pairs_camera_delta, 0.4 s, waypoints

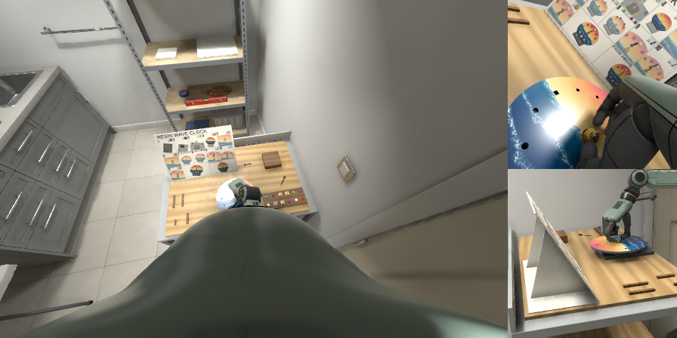R -95 150 978, 0 52 85, -54 -71 44, 16, tips 23 32 129, 23 81 130, 8 53 89, -13 49 80. Base. Camera 968, 0 -53 -85

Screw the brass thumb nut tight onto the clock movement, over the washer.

position x=-1 y=+0 z=+1 rotation rx=-0.8 ry=-15.3 rz=-24.5 grip=+1 thumb thumb_x=+0 thumb_y=+0 thumb_z=+1 index index_x=+0 index_y=+0 index_z=+0 middle middle_x=+0 middle_y=+0 middle_z=-1 ring ring_x=+0 ring_y=+0 ring_z=+0 | base forward=+0 left=+0 turn_left=+0.0
